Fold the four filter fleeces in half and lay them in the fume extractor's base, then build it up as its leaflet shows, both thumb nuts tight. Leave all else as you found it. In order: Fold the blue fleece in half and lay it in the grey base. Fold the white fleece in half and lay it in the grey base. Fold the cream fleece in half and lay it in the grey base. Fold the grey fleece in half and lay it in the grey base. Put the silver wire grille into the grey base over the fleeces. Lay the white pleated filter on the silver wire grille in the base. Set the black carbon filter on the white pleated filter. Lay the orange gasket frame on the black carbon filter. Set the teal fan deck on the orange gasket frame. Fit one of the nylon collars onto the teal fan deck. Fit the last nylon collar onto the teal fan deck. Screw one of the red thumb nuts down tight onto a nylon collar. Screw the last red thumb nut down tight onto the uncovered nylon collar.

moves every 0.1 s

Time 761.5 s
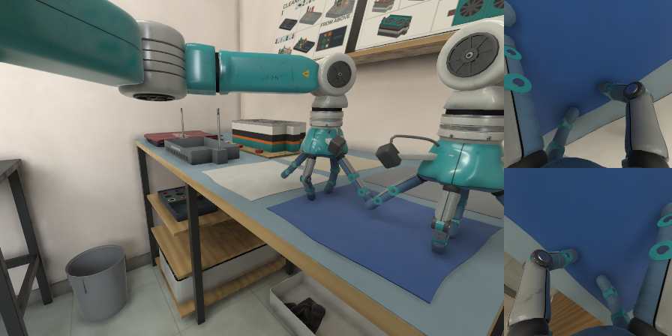C514 R562538316500600500577500564039t500473623i596500608m500526623r404500608e584472248 L533537359500600501423500436040t500527623i596500609m500473623r404500609e463482341 E539515

hold
Rt500504501m500496501 Lt500495500m500504501
Rt500504500 Lm500504500
Rt500505500 L500503499t500495500m500505500
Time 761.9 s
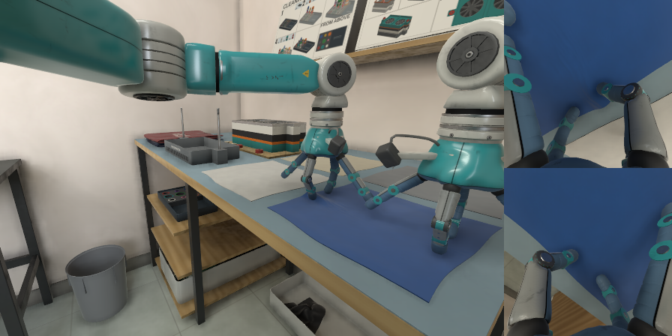C514 R562538316500600500577500564037t500474624i596500608m500525624r404500608e584472248 L534537359500600501423501436036t500524623i596500609m500474623r404500609e463482341 E539515

R500502499t500500499m500494500 Lt500495500m500506500
R499502499m500494500 Lt500494500
Rt500504499m500494498 L499503499m500506500
Rt500514495i497500503m500481491r503500503 Lt500494500m500501500
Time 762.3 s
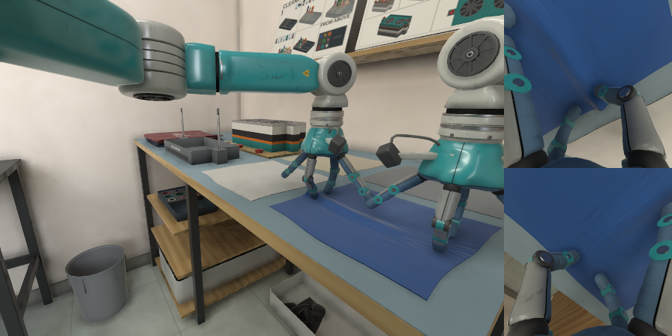C514 R562538316500600500577499564031t500477623i596500608m500521623r404500608e584472248 L534537359501600501423501436028t500519624i596500609m500478624r404500609e463482341 E539515

Rt500523489i495500504m500471482r505500504 L498502499t500494500
Rt500523487m500470479 Lt500494499
Rt500515491i495500504m500480487r505500504 Lt500493499
R500500500t500511494i495500504m500486491r505500504 Lt500494499
